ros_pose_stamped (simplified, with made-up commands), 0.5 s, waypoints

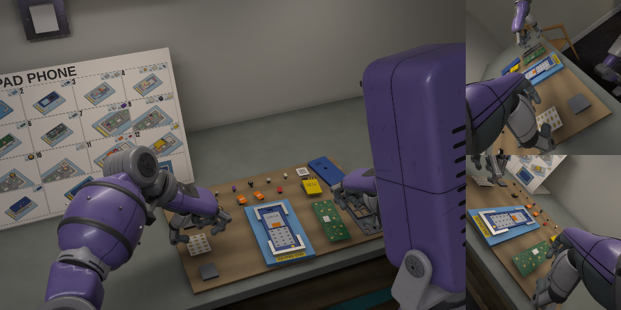R 422 -104 45, -1 0 -100, 96 28 0, 26, tips 16 19 107, 16 75 108, 6 44 75, -10 40 66. L 506 188 32, 0 0 -100, 7 100 0, 25, tips 16 -19 106, 16 -75 108, 7 -43 74, -10 -40 66. Base. Camera -103 397 761, 71 -32 -63, -41 -91 0
right_pose: {position: {x: 0.4218, y: -0.1042, z: 0.0454}, orientation: {x: -0.601, y: -0.799, z: 0.001, w: 0.003}}
right_gripper: {position: 0.0259}
right_thumb: {thumb_x: 0.0161, thumb_y: 0.0186, thumb_z: 0.1068}
right_index: {index_x: 0.0162, index_y: 0.0751, index_z: 0.1075}
right_middle: {middle_x: 0.0063, middle_y: 0.0439, middle_z: 0.0746}
right_ring: {ring_x: -0.0100, ring_y: 0.0404, ring_z: 0.0663}
left_pose: {position: {x: 0.5057, y: 0.1881, z: 0.0324}, orientation: {x: -0.035, y: -0.999, z: 0.001, w: 0.002}}
left_gripper: {position: 0.0254}
left_thumb: {thumb_x: 0.0163, thumb_y: -0.0187, thumb_z: 0.1065}
left_index: {index_x: 0.0162, index_y: -0.0750, index_z: 0.1079}
left_middle: {middle_x: 0.0066, middle_y: -0.0433, middle_z: 0.0739}
left_ring: {ring_x: -0.0099, ring_y: -0.0402, ring_z: 0.0656}
base: {forward: 0.0000, left: 0.0000, turn_left: 0.000}

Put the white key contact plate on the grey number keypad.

right_pose: {position: {x: 0.4216, y: -0.1043, z: 0.0454}, orientation: {x: -0.601, y: -0.799, z: 0.001, w: 0.003}}
right_gripper: {position: 0.0257}
right_thumb: {thumb_x: 0.0161, thumb_y: 0.0185, thumb_z: 0.1068}
right_index: {index_x: 0.0161, index_y: 0.0752, index_z: 0.1076}
right_middle: {middle_x: 0.0064, middle_y: 0.0440, middle_z: 0.0747}
left_pose: {position: {x: 0.5075, y: 0.1928, z: 0.0084}, orientation: {x: -0.035, y: -0.999, z: -0.001, w: 0.001}}
left_gripper: {position: 0.0256}
left_thumb: {thumb_x: 0.0160, thumb_y: -0.0191, thumb_z: 0.1064}
left_index: {index_x: 0.0160, index_y: -0.0745, index_z: 0.1078}
left_middle: {middle_x: 0.0066, middle_y: -0.0433, middle_z: 0.0740}
left_ring: {ring_x: -0.0099, ring_y: -0.0402, ring_z: 0.0651}
base: {forward: -0.0001, left: -0.0001, turn_left: 0.000}
